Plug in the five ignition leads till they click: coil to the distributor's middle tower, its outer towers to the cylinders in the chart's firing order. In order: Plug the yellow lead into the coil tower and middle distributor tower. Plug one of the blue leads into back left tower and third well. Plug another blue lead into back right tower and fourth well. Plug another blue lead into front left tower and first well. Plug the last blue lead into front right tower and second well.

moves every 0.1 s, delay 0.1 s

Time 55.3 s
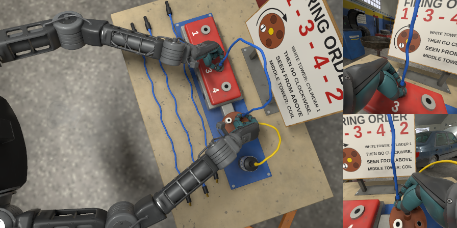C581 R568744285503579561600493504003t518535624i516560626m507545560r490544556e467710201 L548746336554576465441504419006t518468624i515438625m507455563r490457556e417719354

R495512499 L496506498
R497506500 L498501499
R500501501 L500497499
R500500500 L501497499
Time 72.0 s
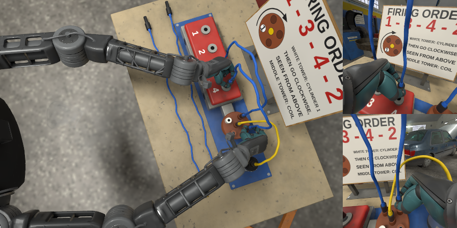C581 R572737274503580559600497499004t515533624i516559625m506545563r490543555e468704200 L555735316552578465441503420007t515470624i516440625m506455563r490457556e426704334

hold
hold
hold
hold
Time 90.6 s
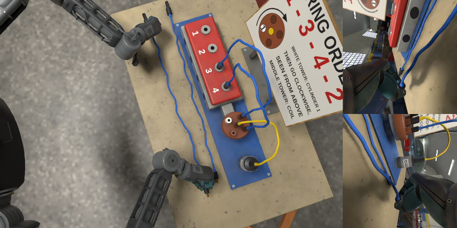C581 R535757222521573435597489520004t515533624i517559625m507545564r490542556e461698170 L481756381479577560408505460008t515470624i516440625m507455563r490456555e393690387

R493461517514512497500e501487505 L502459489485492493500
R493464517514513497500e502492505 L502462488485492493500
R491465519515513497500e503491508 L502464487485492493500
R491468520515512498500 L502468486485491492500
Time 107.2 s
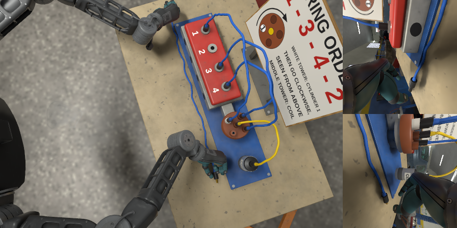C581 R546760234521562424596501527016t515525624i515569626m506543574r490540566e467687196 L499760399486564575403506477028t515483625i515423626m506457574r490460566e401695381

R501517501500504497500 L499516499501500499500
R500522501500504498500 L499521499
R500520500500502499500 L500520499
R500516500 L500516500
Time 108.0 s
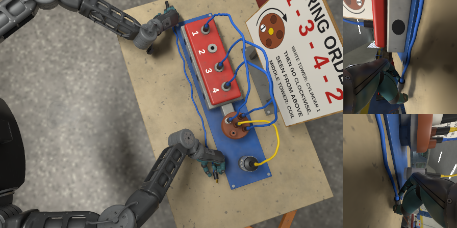C581 R547771234519561423597499523016t515525624i515569626m506543574r490540566e468694202 L499770399486564576403507477028t515483625i515423626m506457574r490460566e402701379

L500501500
hold
hold
Rt500505500i501494500 Lt500492500i500506500
hold
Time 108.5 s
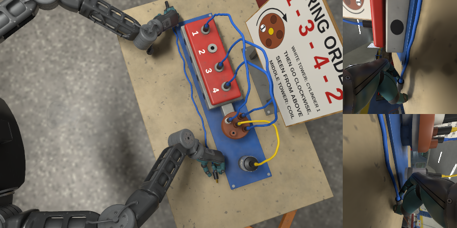C581 R547772234519561423597499523015t515526624i515568626m506543574r490540566e468694202 L499771399486564576403507477026t515482625i515424626m506457574r490460566e402702379

Rt500505500i501494500 Li500506500
Rt500504500i500494500 Lt500494500i500506500
Rt500504500i500494500 Lt500495500i500506500
Rt500502500i500497500 Lt500495500i500506500
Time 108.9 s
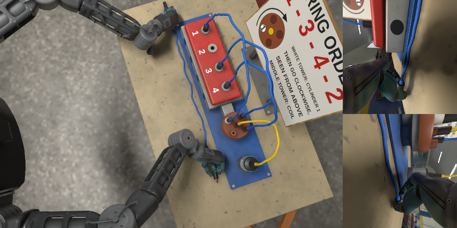C581 R547772234519561423597499523007t515531625i516561626m506543574r490540566e468694202 L499771399486564576403507477015t515474625i515431626m506457574r490460566e402701379

Rt501510497i502489496m500500499r500500499 Lt499495500i500506500
Rt502520492i504480491m500500497r500500497 Lt499495500i500506500
Rt503528488i505473487 Lt500498499i500503499
Rm500500497r500500497 Lt502488496i502512496m500500499r500500499
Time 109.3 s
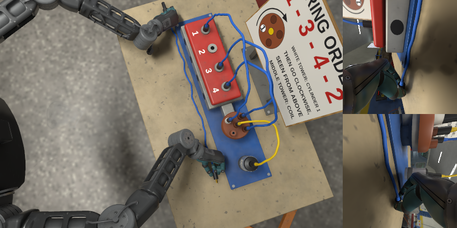C581 R547771234519561423597499523004t516532624i517559625m506543572r490540564e468694202 L499771399486564576403507477009t515470625i515436626m506457574r490460566e402701379

Rm500500497r500500497 Lt503478492i504522492m500500497r500500497
Rm500500497 Lt503471488i505528488
Rm500500497r500500497 Lm500500497r500500497
Lm500500497r500500497
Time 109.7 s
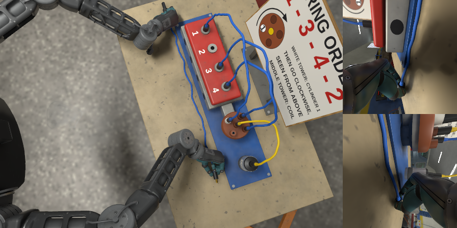C581 R547772234519561423597499523004t515533624i516559625m506544569r490540560e468694202 L499771399486564576403507477006t515468624i516438625m506456572r490460563e402701379

Rm500500497r500501497 Lt503476491i503525490m500500497
Lt502484495i501517494m500500497r500500497
Rm500500497r500501498 Lt502488497i499513496m500500497
Lt503488497m500500497r500499497
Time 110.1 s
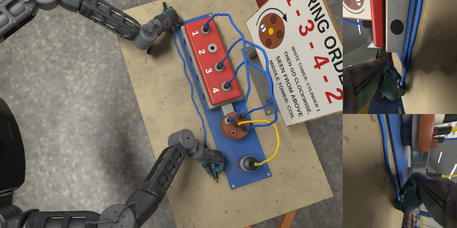C581 R547772234519561423597499523004t515533624i516559625m506544566r490541557e468694202 L499771399486564576403507477007t515469624i516437626m506456567r490460559e402701379

Rm500501498r500501499 Lt503487496m500500497r500499497
Lm500500497
hold
Lm500499498r499499499
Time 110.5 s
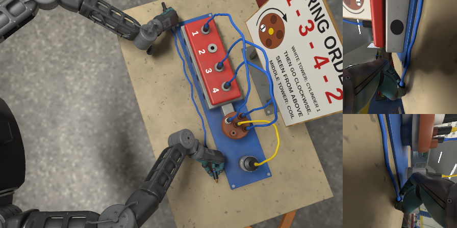C581 R547772234519561423597499523004t515533624i516559625m506545564r490542556e468694202 L499771399486564576403507477007t516469624i515437626m507456564r490459557e402701379

hold
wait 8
Lt500493498i501507498
Lt499500500i500501500
Lt500502500i500498500
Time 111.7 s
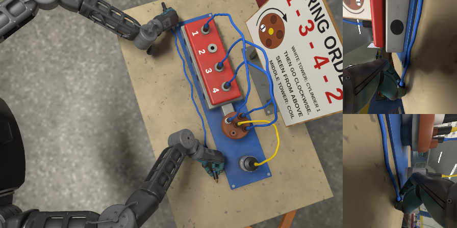C581 R547772234519561423597499523004t515533624i516559625m506545564r490542556e468694202 L499771399486564576403507477009t516470625i515437626m507455563r489458556e402701379

Lt501504500i500496500
Lt500505500i500494500m500500502r500501502
Li500495500m500503504r500501505
Lt499502500i500498500m500501509r501502506
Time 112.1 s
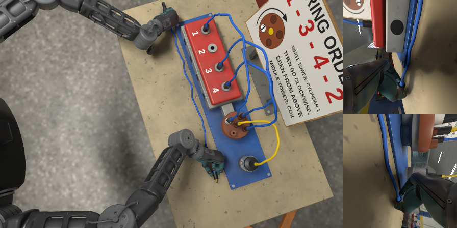C581 R547772234519561423597499523004t515533624i516559625m506545564r490542556e468694202 L499771399486564576403507477016t516475625i515431626m507457566r489459559e402701379

Lm500501507r501502506
Lm500499506r500501505
Lm500500502
L500501500m500500502
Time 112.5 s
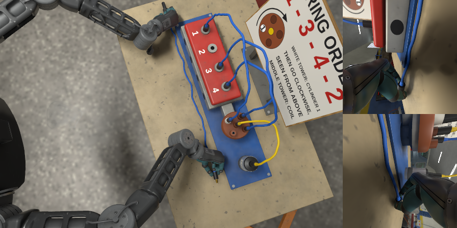C581 R547772234519561423597499523004t515533624i516559625m506545564r490542556e468694202 L499771399486564576403507477017t515476625i515431626m507457572r490460565e402701379

Lm499500502r500500501
hold
Lm500499501
hold
Lt500494500i500506500
hold
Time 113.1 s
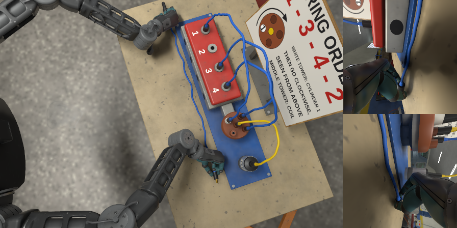C581 R547772234519561423597499523004t515533624i516559625m506545564r490542556e468694202 L499771399486564576403507477013t515473625i515434626m507456574r490460566e402702379

Lt500494500i500506500
Lt500495500i501507500
Lt500495498i501507498
Lt501485495i502517494m500500497r500499498
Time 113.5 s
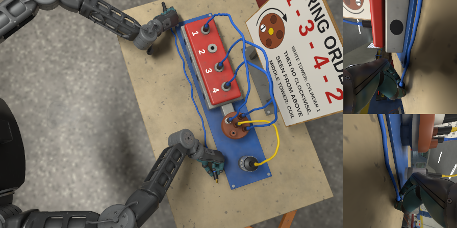C581 R547772234519561423597499523004t515533624i516559625m506545564r490542556e468694202 L499771399486564576403507477008t515470625i516437626m507456574r490460566e402702379

Lt503474490i504525489r500500497
Lt503471488i505526488m500500497
Li505526488m500500497r500500497
Lm500500497r500500497
Lt503472489m500500497
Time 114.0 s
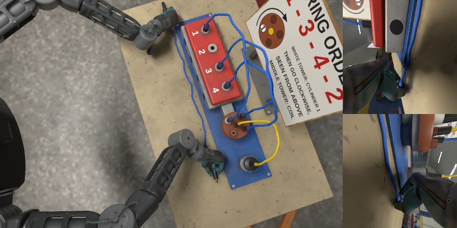C581 R547772234519561423597499523004t515533624i516559625m506545564r490542556e468694202 L499771399486564576403507477006t515469624i515439625m507456570r490460562e402702379

Lm500500497r500499497
hold
Lm500500497r500499497
hold
Lm500500497r500499498
hold
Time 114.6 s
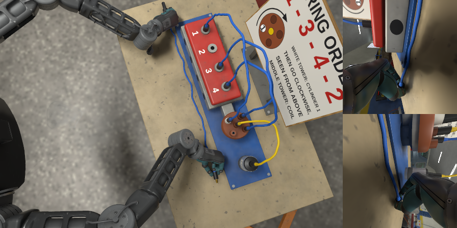C581 R547772234519561423597499523004t515533624i516559625m506545564r490542556e468694202 L499771399486564576403507477006t515469624i516439625m507456564r490458557e402702379

hold
R500489500504502499500 L500489500497499498500e496491504
R500478500508503499500 L500476501493497496500e492484508
R499466501512505499500 L501464501490496494500
R497462503514506499500 L500459500488495493500
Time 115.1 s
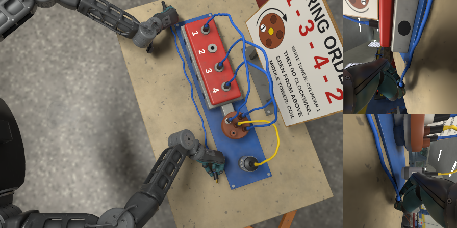C581 R546764234517569429598495519004t515533624i516559625m506545564r490542556e468689197 L499763399488571570404510473006t515469624i516439625m507456563r490458556e400697382

R495459504515507499500 L499456496486494492500
R492459506515508500500 L498455491485493493500e489480508
R491459508516509501500 L498455482485492494500
R491461509516509501500 L499456475485492495500
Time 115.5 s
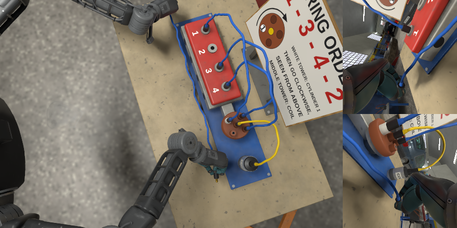C581 R543749237511581443599492508004t515533624i516559625m506545564r490542556e466681189 L498747396490583555408513463006t515469624i516439625m507456563r490458556e394689386

R490464509515509500500 L498461470484491495500
R488468509515509500500 L497466469484491495500
R486472511516508500500 L497472468484491495500
R486476512516508500500 L497477467485492494500
